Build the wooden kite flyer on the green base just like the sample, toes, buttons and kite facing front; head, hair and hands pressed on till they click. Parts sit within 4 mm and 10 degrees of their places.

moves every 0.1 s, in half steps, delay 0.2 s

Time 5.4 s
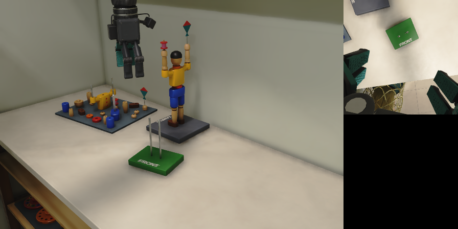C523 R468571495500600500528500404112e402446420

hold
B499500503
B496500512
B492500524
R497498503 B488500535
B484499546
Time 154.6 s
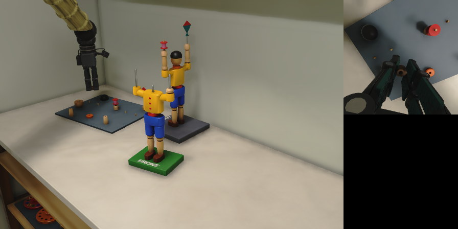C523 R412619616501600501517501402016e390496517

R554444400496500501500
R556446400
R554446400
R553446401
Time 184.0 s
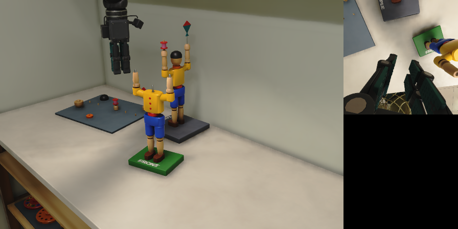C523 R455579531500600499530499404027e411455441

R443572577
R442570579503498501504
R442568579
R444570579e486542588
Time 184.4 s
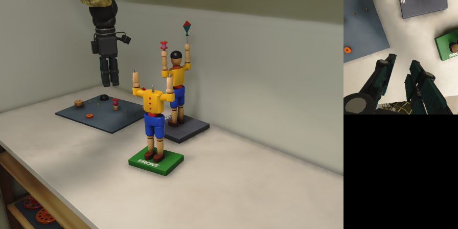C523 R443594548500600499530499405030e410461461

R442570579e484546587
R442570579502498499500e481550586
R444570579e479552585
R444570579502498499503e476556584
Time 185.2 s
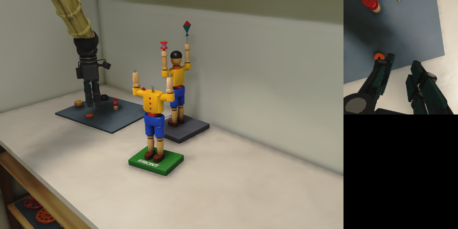C523 R418626584500600499533499406034e401483501

R483526523
R493520509
R499514503
R501506502
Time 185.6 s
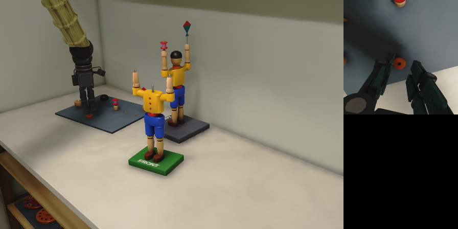C523 R411635593500600500533500405034e397491510

R500502500
hold
hold
hold
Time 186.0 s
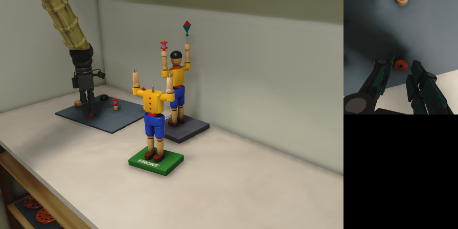C523 R411637594500600500533500406034e397493511

hold
R500516500
R500532500
R500528500
R501510502
R500500500500500500500
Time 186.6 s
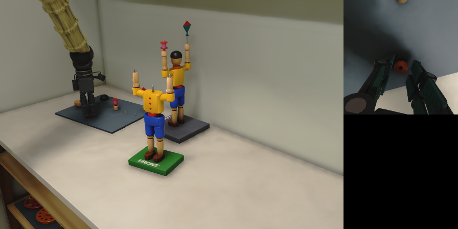C523 R411641593500600500533500406034e397495513

hold
hold
hold
R500498500500500500484
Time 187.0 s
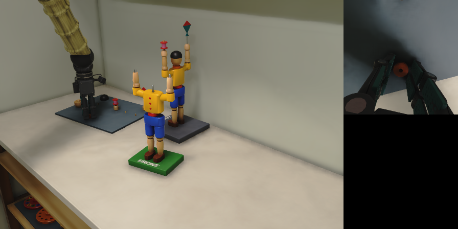C523 R411642594500600500533500406034e397496513

hold
hold
hold
R500498500
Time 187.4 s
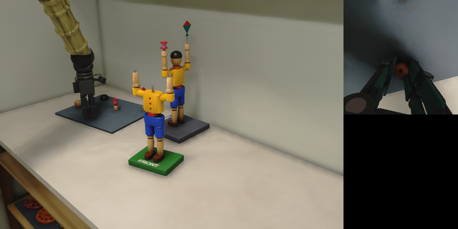C523 R411642594500600500533500406024e397496513

R500484500
R499464498500500500490e503478484
R505440492e506462470
R515424482e505450457
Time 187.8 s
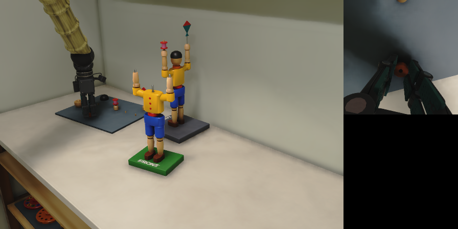C523 R411640594500600500533500406024e397495513

R530418461e514442441
R546420440e525440429
R556426428e530442420
R562432421e533446417
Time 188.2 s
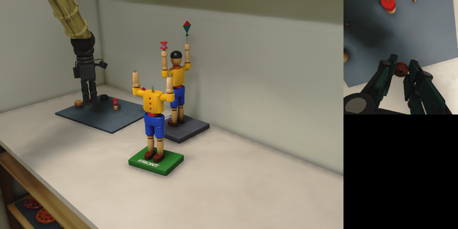C523 R416623587500600500533500406024e399484503

R565434418e532450413
R567432417e528454410
R566432415e526458409
R565432416e523462408
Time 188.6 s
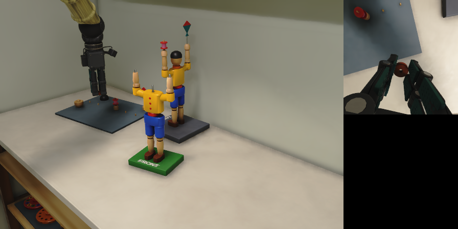C523 R430608570500600501533501406024e406472485

R567434417e521466409
R567434417e519470408
R567432417e517472408
R566432415e515476409
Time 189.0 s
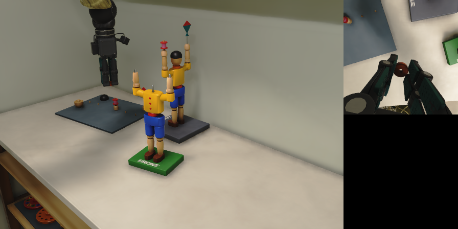C523 R444593551500600501533501406024e411463464

R565432418e511480410
R565434418e508486414
R567434417e506488414
R567436417e506492419
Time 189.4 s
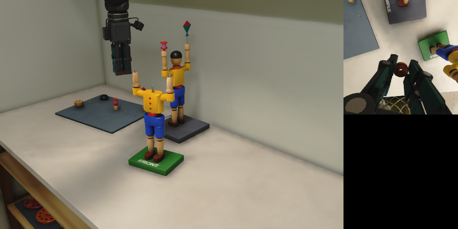C523 R458578533500600501533501405024e414458442

R567454417e509498426
R565478418e514506435
R559498429
R548510441
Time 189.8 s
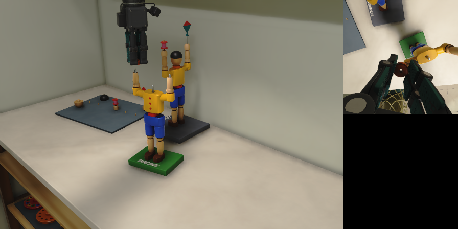C523 R473566514500600501533501406024e416456423

R532524460
R516536479
R505534492
R502524499
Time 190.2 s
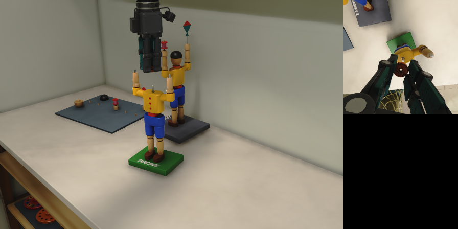C523 R482570502500600500533500405024e420459415

R498514501e510506498
R497506499e507504495
hold
hold
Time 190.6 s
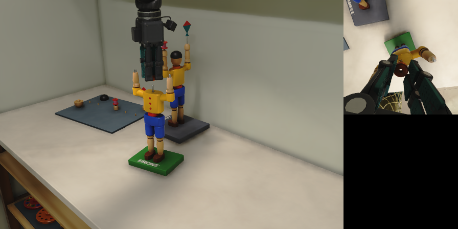C523 R483575502500600500533500405024e422460415

hold
R499506503
R501514502
R501516502
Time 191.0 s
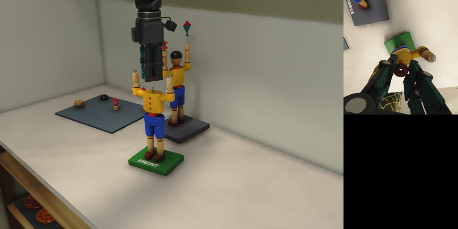C523 R483575502500600500533500405024e422460415

R500514500
R498512501
R498512501
R498514501
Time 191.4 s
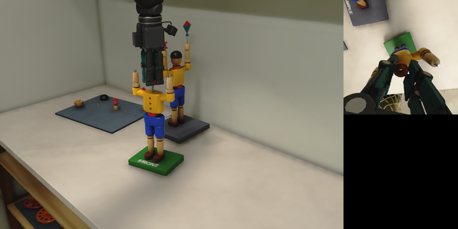C523 R483578502500600500533500405024e423461417

R498516501
R500518500
R500518500
hold
